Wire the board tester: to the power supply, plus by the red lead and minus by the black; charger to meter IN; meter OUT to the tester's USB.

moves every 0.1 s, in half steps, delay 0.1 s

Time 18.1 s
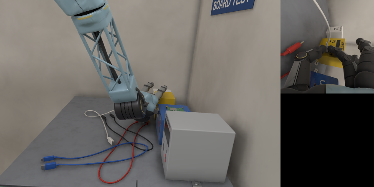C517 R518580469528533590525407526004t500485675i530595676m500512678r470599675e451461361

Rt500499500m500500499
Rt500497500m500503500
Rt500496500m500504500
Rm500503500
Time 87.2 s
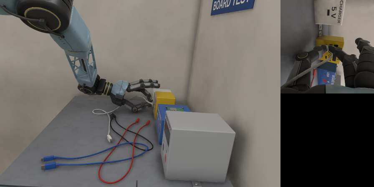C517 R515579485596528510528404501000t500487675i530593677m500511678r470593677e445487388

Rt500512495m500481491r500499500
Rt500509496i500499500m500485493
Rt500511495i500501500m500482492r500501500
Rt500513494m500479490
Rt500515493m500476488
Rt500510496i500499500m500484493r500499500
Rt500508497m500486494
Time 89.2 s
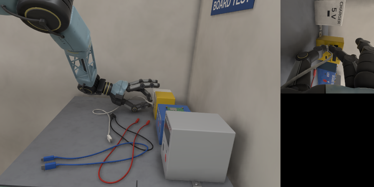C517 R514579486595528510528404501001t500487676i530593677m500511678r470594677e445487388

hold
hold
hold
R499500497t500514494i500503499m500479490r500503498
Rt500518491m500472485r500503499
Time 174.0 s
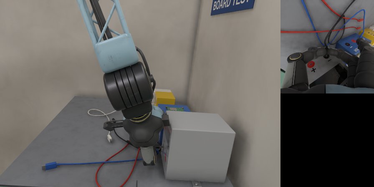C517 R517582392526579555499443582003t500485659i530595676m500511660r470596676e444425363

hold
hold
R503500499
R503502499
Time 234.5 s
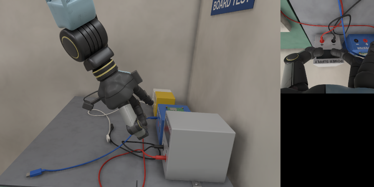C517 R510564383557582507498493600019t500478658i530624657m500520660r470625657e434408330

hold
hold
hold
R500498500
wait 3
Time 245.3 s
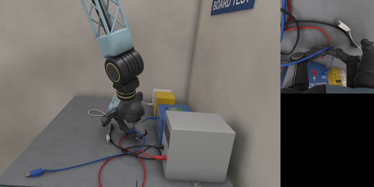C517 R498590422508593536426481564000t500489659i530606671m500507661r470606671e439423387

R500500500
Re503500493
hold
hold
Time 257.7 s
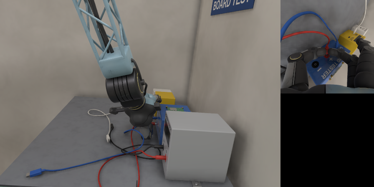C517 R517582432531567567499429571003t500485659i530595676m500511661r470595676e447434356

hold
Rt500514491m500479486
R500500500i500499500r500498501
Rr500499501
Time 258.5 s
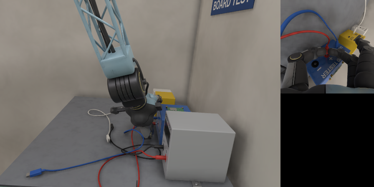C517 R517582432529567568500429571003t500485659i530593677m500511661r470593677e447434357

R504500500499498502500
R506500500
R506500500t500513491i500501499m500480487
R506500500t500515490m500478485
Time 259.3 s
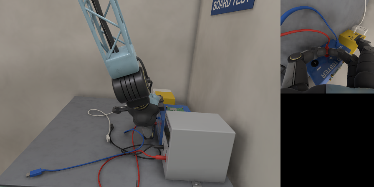C517 R518582432528568568500429571003t500485659i530595676m500511661r470594677e447435358

hold
Rt500522484m500468475
R504498500t500522483
R508498501
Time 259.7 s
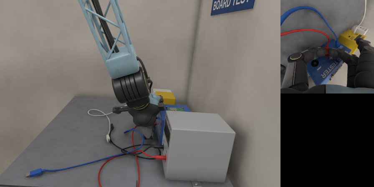C517 R518582432528568568500429571003t500485659i530595676m500511661r470594677e447434358

R511498500
R513498501
R514498501
R515498500
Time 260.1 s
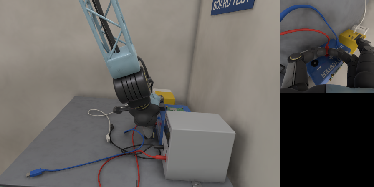C517 R519582432528568568500429571003t500485659i530595676m500511661r470594677e447435358

R515498500
hold
hold
hold
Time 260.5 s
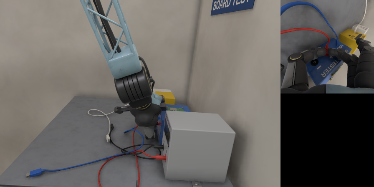C517 R520582432528568568500429571003t500485659i530595676m500511661r470594677e447435359

R504500500e501502492
R502500501
R498500499
R494500500
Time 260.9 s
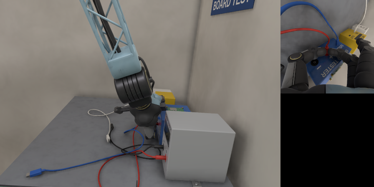C517 R520582432528568568500429571003t500485659i530595676m500511661r470594677e447435357

Rt500520485i500498501m500471479r500498500
Rt500519486m500473481
Rt500521484i500499500m500470478r500500499
Rt500522483m500468475r500502500
Rt500518487m500474482r500501500
R497500501t500506496m500490495r500499500
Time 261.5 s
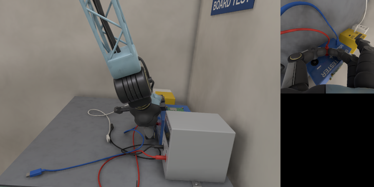C517 R520582432528568568500429571003t500485659i530593677m500511661r470594676e447435357

R500500500t500499500m500499500
Rm500501500r500499500
Rt500499500
Rt500498500m500502500
Rt500496500i500502500m500504500r500502499
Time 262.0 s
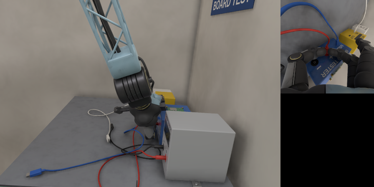C517 R520582432528568568500429571004t500484659i530594676m500512661r470592677e447435357

R499496497t500494499i500514493m500507499r500514493
R497490492t500494499i500517491m500507499r500522488
R493480484t500496499i500517490r500519489
R491476479i500516489r500514491
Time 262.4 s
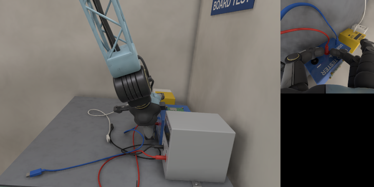C517 R519580430529568568500429571018t500478658i530610668m500519660r470611667e447433356

R493484486i500514490r500510493
Ri500510492r500508494
Rr500507495
hold
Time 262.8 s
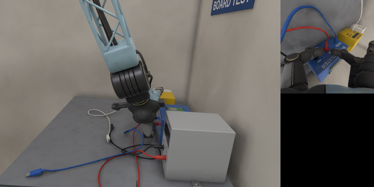C517 R518578429528568568500429571019t500478658i530623658m500520660r470622659e446430355

R498498499i500501499
R498492499497496497500
R497486497494490493500t500501500
R495482496493486491500
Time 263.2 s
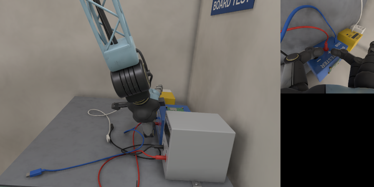C517 R518576428528569567495431572019t500478658i530624657m500520660r470624657e445428356

R494480498492484488500
R494476498492482488500
R493476497490480487500
R488478497490478487500
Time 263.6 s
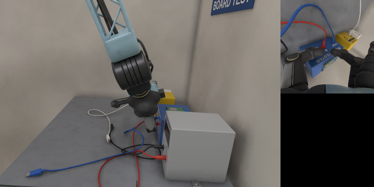C517 R516571427525571566480437575018t500478658i530624657m500520660r470624657e444423358

R486478499488478487500
R480482501488476487500
R477484504488474487500e489476511
R473490504488472487500
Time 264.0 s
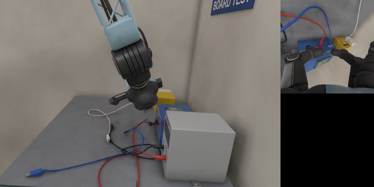C517 R512567428521574564460447575018t500478658i530624657m500520660r470624657e441417361

R471492503488472487500
R465496506487470489500
R462500509487468489500
R462504509487468489500
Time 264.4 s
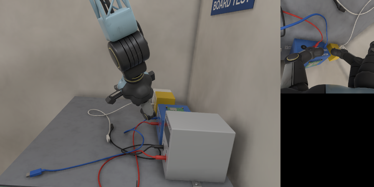C517 R505567429514578561439459567018t500478658i530624657m500520660r470624657e439413365

R462508509487468489500
R461510510487466490500
R463514511487466490500
R466516510489466489500
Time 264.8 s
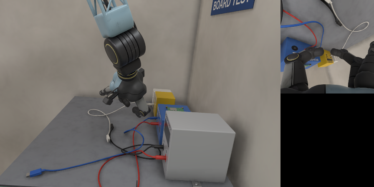C517 R496569431506583555420470553018t500478658i530624657m500520660r470624657e437411372

R467518508489466489500e497504525
R471520508488468491500e497506529
R473520509490468492500
R476520507490468492500
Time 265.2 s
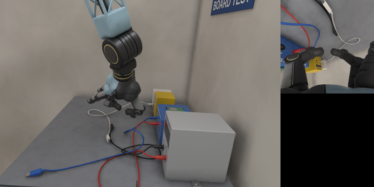C517 R490573433499587550408480532018t500478658i530624657m500520660r470624657e437413377

R479520505490470492500
R482520508492472493500
R482522508492472493500
R483520504492474493500
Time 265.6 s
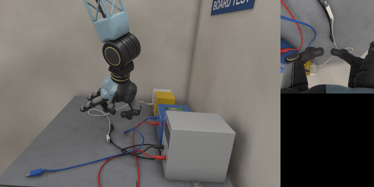C517 R485578434494590543402487512018t500478658i530624657m500520660r470624657e436415384

R485518505492476493500
R487518506493476495500
R488516504495478496500
R490514503495482496500
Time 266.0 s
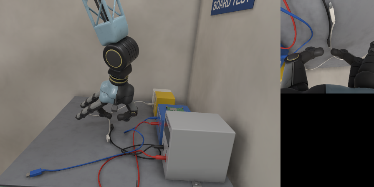C517 R482582435490592537401492494018t500478658i530624657m500520660r470624657e436417389

R492510503495486496500
R495506502497492497500
hold
hold
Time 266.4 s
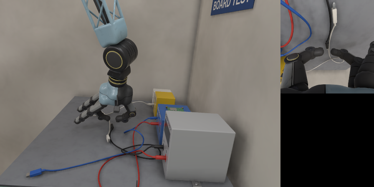C517 R481584436490593535401494488018t500478658i530624657m500520660r470624657e435418392

hold
R500508506499496504500t500501500m500498500
R499516513500490506500t500502499m500497499e506526513
R499520514500488506500t500507497i500495504m500489495r500497503e507530514
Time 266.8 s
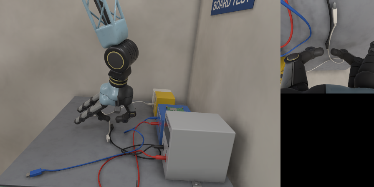C517 R481585437486593534402491484016t500479658i530624657m500519660r470624657e436420393

R499520513498490506500t500500499i500501500m500499500r500500499e507530516
R499518513498490506500t500505498i500497502m500492497r500498501e503528519
R497518512498490506500t500498502i500503498m500504503r500502498
R499510508t500499502
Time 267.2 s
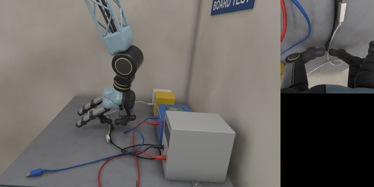C517 R481589439480593532404487477007t500482656i530623659m500512658r470623658e437427397

hold
hold
hold
R500504500
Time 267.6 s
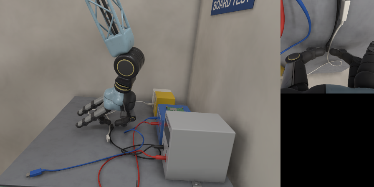C517 R481590440479593531404487476013t500481658i530624658m500517660r470625657e437427398

R500506500
R500506500
R500506500
R500508500
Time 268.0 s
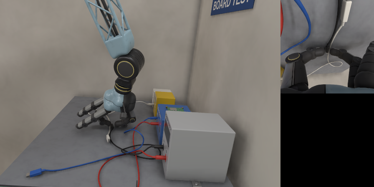C517 R481591440479593531404487476013t500481658i530624658m500517660r470625657e437428398

R500506500
R500504500
hold
R500500500t500499500
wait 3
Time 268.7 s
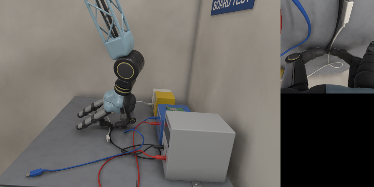C517 R481592440479593531404487476013t500481657i530624658m500517660r470625657e437429398

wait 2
Rm500499500
Rt500504501m500496500
Rt500505501m500495500
Rt500505500m500495500
Rt500504500m500495500
Rt500504500m500498500
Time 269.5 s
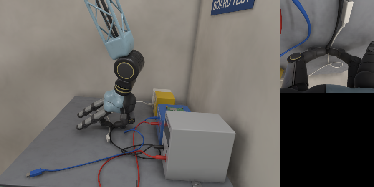C517 R481592440479593531404487476004t500485658i530624658m500512660r470625657e437429398

Rt500500499m500498498
Rt500501498i500498502m500495497r500495505
Ri500494505r500493506
Rt500503498i500491507m500494497r500493506
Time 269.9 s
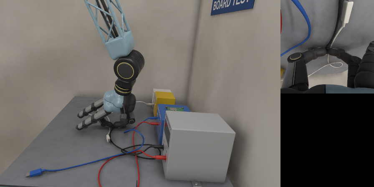C517 R481592440479593531404487476004t500485658i530622660m500512660r470621660e437429398

Ri500492507r500492506
Ri500492506r500492506
Ri500492505r500492506
Rr500492505
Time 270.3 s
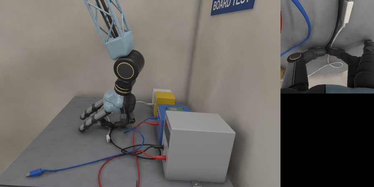C517 R481592440479593531404487476004t500485658i530612667m500512660r470613666e437429398

Ri500495503r500494504
Ri500493504r500495503
R500498500t500506497i500494503m500490495
R503492499t500510494m500484490
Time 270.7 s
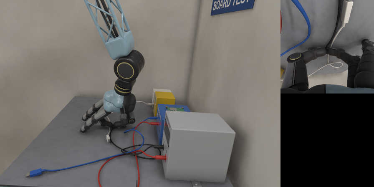C517 R481592440479593531404486476004t500485658i530606670m500512660r470605671e437429398

R504486500t500512493i500493504m500481489r500497502
R506482500i500493504r500496502
R506476500i500494503r500496502
R508472501i500495502m500481488
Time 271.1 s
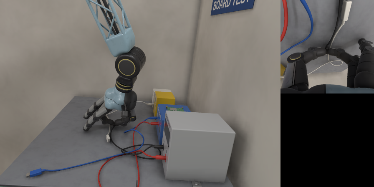C517 R482588440479593531404487476003t500485658i530598675m500511661r470601673e436426398

R509470499r500496502
R509472499
R506478500
Ri500499501r500497501
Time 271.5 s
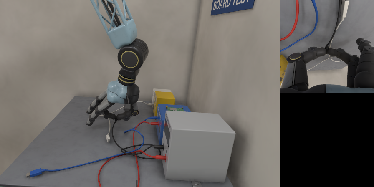C517 R484582440479593531404487476003t500485658i530595676m500511661r470598675e435423398

R500498500
hold
Rr500499500
R504496495503508503500
R509492488508522507500
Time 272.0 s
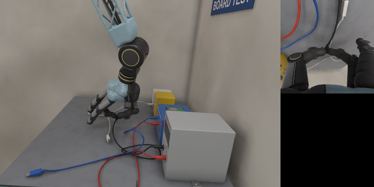C517 R484582440479593531404487476003t500485658i530595677m500511661r470595676e435422398

R513488484509534510500
R513486484508536512500e515492452
R513486484510536513500e515494450
R514486482511534511500e513492451
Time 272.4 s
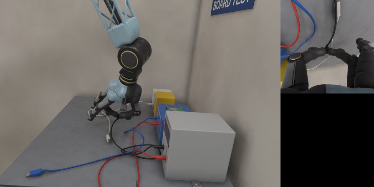C517 R486579437481589542402480499003t500485658i530595677m500511661r470595676e438421388

R514486482511534511500
R513486484510534513500
R515490484510534513500
R516492483510534513500
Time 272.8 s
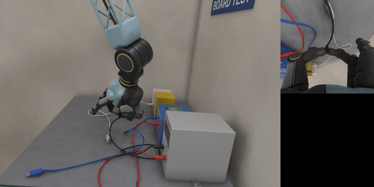C517 R489576434486584553407470523003t500485658i530595677m500511661r470595676e440420379

R514492480510534513500
R516492481510534513500
R516494483510534513500e508500452
R516496481510532513500
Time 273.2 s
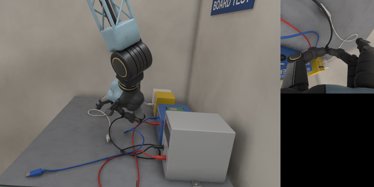C517 R493574430494579561419460543003t500485658i530594677m500511661r470595676e441420370

R516498481510532513500
R517498483510532513500
R517500483510532513500
R517500483511532511500
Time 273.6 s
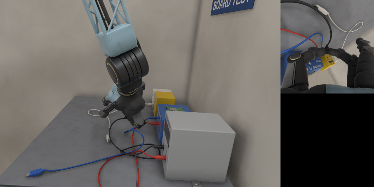C517 R497574426502574568436449558003t500485658i530594677m500511661r470595676e443421361

R519502486511532511500
R519504486510532513500e507512460
R518508488510530513500e507514462
R520508488509530510500e507516466
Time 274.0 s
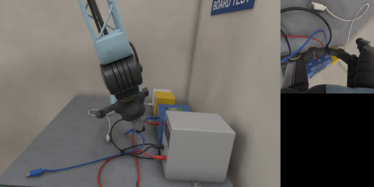C517 R501574423512569571454440566003t500485658i530594677m500511661r470595676e443423355

R519508490511528511500e506518468
R518510492511528511500e506518468
R520512493511528511500e507520471
R520512493511528511500e507520473
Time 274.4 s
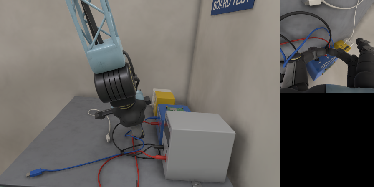C517 R505577421523565573477431569003t500485658i530594677m500511661r470595676e445427347

R519512495511528511500e506522474
R519512495511528511500
R520512497508520507500
R520512499
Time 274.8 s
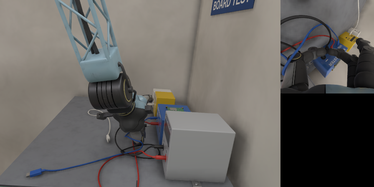C517 R510579419532561572497425566003t500485658i530594677m500511661r470595676e446432343

R517510500500502500500
R513508501
R511504500
R509502499
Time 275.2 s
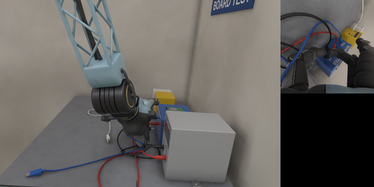C517 R514581419533561572499424565003t500485658i530594677m500511661r470595676e447435343

hold
hold
hold
R501500503500502500500
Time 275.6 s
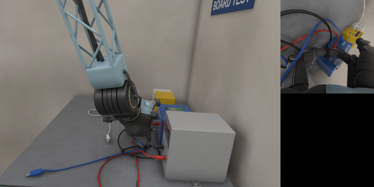C517 R514582419533561572499424565003t500485658i530594677m500511661r470595676e447435344

R503500503
R503500503
R504498501
hold
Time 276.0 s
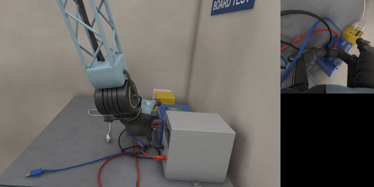C517 R515582420534561571499424565003t500485658i530594677m500511661r470595676e447435344

hold
hold
R502500501t500518489i500501499m500473481r500501500
R504500501t500520487m500470478
R504500500t500520486m500470477r500499500
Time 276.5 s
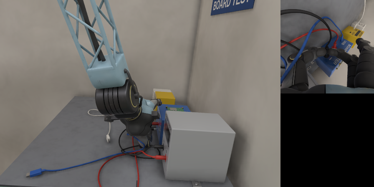C517 R516581420534561571499424565003t500485659i530595676m500511661r470596676e447435344

R504500500t500521486m500469477
R504500500i500499500
R504500501
R504500501
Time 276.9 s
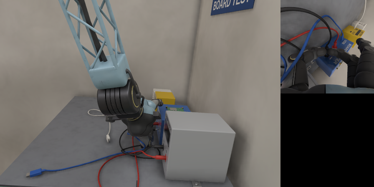C517 R517582420534561571499424565003t500485659i530594676m500511661r470594676e447436344

R504500501
hold
hold
R500498500
